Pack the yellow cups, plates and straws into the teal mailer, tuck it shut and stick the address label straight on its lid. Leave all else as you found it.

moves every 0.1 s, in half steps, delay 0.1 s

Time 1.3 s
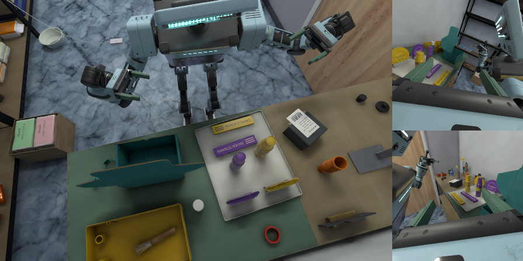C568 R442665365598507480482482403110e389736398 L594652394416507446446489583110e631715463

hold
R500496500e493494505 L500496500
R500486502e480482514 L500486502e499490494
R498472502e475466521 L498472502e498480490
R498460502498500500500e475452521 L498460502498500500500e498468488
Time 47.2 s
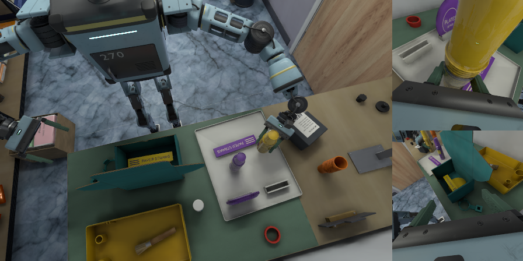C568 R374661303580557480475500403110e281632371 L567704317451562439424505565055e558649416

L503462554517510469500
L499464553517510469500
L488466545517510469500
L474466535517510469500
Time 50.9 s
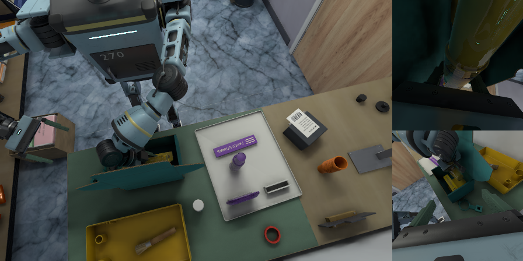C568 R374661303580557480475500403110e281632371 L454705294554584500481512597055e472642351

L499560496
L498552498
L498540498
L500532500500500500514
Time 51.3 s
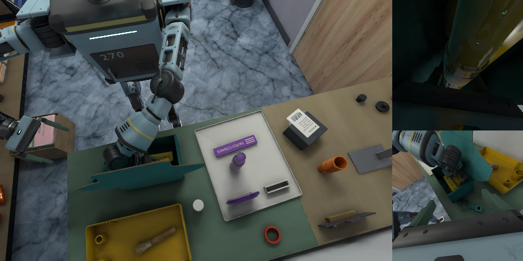C568 R374661303580557480475500403110e281632371 L454718294554584500481512597055e468649352

L500520500
hold
hold
hold
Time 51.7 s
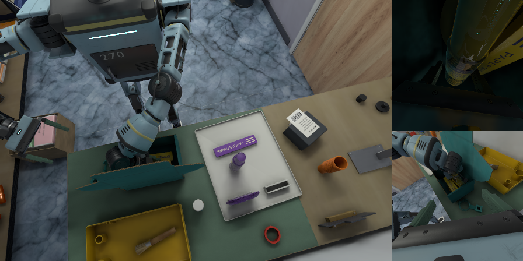C568 R374661303580557480475500403110e281632371 L454721294554584500481512597069e467651353

hold
L498474502
L499444504
L501418506499500504500
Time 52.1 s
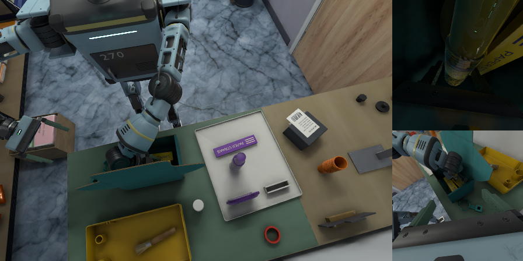C568 R374661303580557480475500403110e281632371 L453717294554584500481512597069e470647352

L502412512500500510500
L504416513501500520500
L505426517503502528500
L505438517502502532500
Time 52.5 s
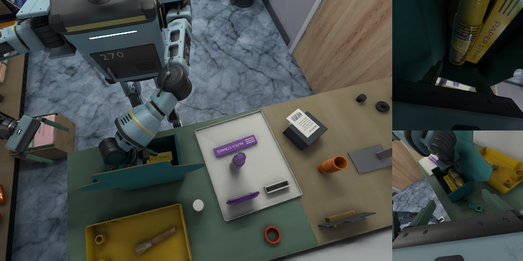C568 R374661303580557480475500403110e281632371 L454699297544590500480510598069e484635351

L503442518500502535500
L503444518502502534500
L503446518502502534500
L503450516501502530500
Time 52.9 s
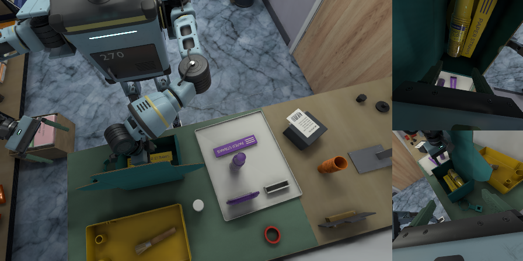C568 R374661303580557480475500403110e281632371 L454686301521598499480505598069e500629354

L503454516501500528500
L502466512502500522500
L501476508502500514500
L501488504501500508500
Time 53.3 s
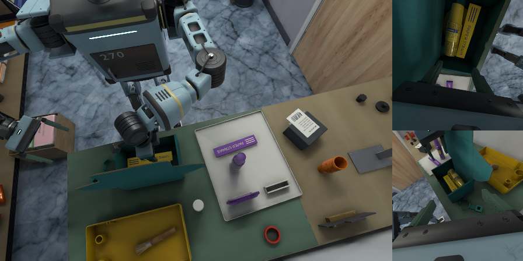C568 R374661303580557480475500403110e281632371 L455677304502600500480501598069e509628357

hold
L500502500
hold
hold
hold
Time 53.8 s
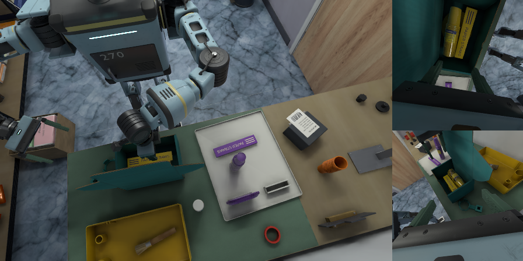C568 R374661303580557480475500403110e281632371 L455676304500600500480500598069e509628357

R509498492499494508460 L527490503499500504467
R517496483499488516460 L554478509498500511500
R526492475500484524460 L581468512495500517500
R529494470501482526460 L590466515496500521500
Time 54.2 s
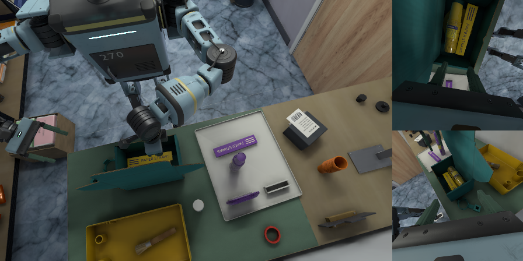C568 R377660300574565485483498402076e286629364 L465672305493600498480501598036e520628362

R529492469499480529460 L594464516496498521500
R527494467499480529500 L590464517496498521500
R525494459499480529500 L592462514496500521500
R526496453501480528500 L591466508495500519500
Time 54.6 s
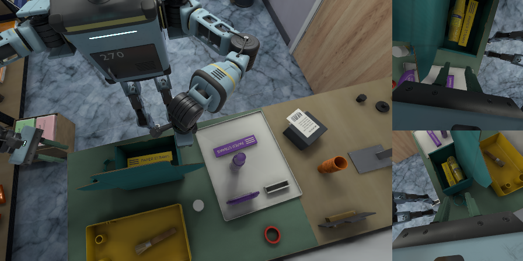C568 R383659292561579496499496400036e299622350 L485664309477597494479502598036e537629375

R523502437501482526500 L586476481495500519500
R519510422498482525500e599478442 L573490451495500519500
R511518415500486520500 L550504426497498515500
R508516419498490514500 L531514420498498511500
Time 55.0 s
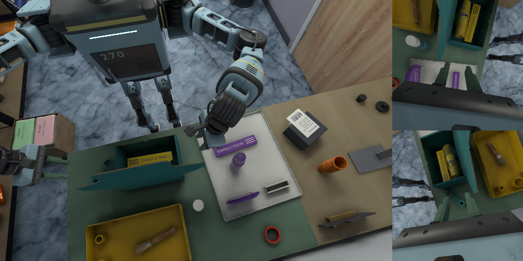C568 R388660277545589503513497401036e320618338 L501661300464593490478502598036e539631377

R503516438499494508500 L517514434499500506500
R501510459499498506500 L509510456499500504500
R499504480 L502504479
L501502494
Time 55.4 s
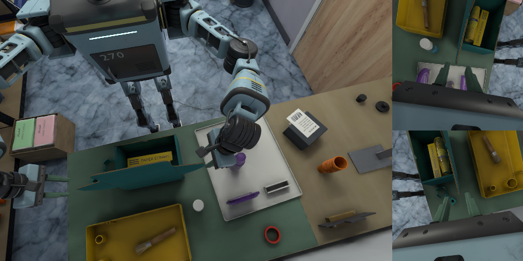C568 R388663267541591504516498401036e332620333 L504664290461591489478502598036e531632370

R500502500500500500500
hold
hold
hold
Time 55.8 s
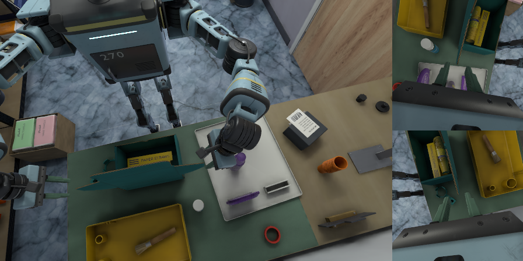C568 R388663267541591505516498401036e333620333 L504664290461591489478502598036e531632370

hold
R512522500 L489522498
R524546500 L479546494500498500500
R529560501498502500500 L476560490500498500500e500522500
R527554501 L478554492
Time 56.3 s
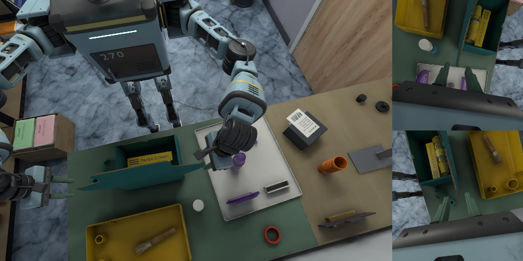C568 R391669267540591504515498401036e334623332 L501670289461591489477502597036e531635370

R521544502 L479544496
R517536503 L483536497
R509520503 L491520497
hold
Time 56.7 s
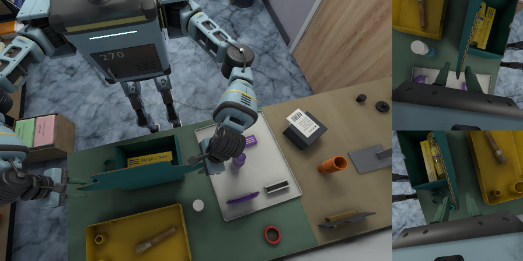C568 R396678267540591503515497401036e334627331 L497679288461591488477503597036e530638369

R500502500
R500500500500498500464 L500500500500500500464
hold
hold
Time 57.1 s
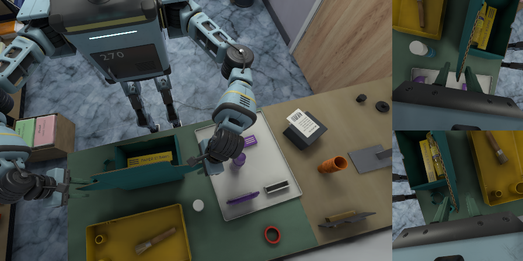C568 R396679267540591503515497401023e335627331 L497680288461591488477503597024e530638369

hold
hold
R500500500
hold
hold
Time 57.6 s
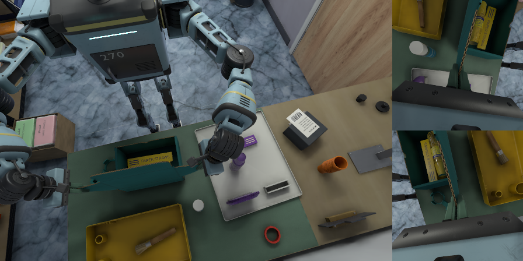C568 R396679267540591503515497401002e335627331 L497680287461591488477503597002e530638369

R499500504500508500500 L499498506500492500500
R498500511500518500500 L498500511500484500500
R497500519500526500500 L495500517500474500500
R498500523500532500500 L492500522500468502500
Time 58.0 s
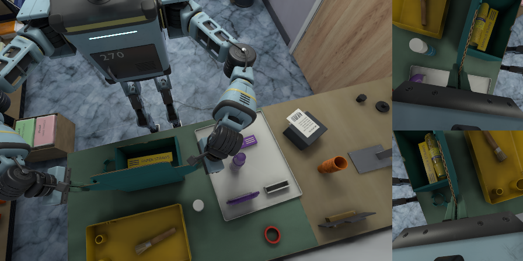C568 R396679269541591499504497400002e330626332 L496680290462591484466503594002e534639372

R501500526502534500500e462476517 L490500524500464502500
R503502526502536500500 L490500522500464502500
R504502526502536500500 L487500520500464500500
R504500526502536500500 L485500519500464500500
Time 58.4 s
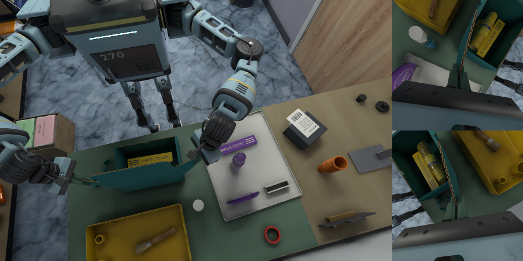C568 R396679275540591489478498403002e322621336 L494680295467591474443502582002e541639379

R506500523502536500500 L485500519502464500500
R508500523500536500500 L483500517502464500500
R510500523500536500500 L483500517500464500500
R512500520500536502500 L480500516500464500500
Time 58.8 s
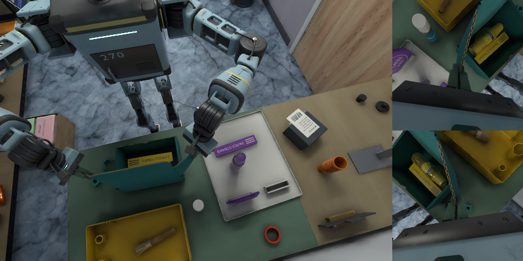C568 R398679280537591479453499412002e319616338 L490680298474591467423502564002e543638382

R514500520502536502500 L480498514502464500500
R514500520502536502500e517468503 L478498512502464500500
R515500518500534502500e523466502 L477500510500464500500
R517500517500534502500 L477498510500464500500
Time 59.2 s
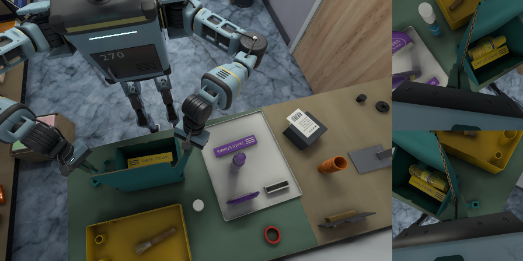C568 R401679284530591471431500427002e322610339 L485680301483591461409500541002e543637381

R517500517500536502500 L477498508502464500500e485486482
R519500515500536502500 L475500506502464500500e480486479
R520500513500536502500 L474500504500464500500
R520500513498534502500 L474498503500466498500
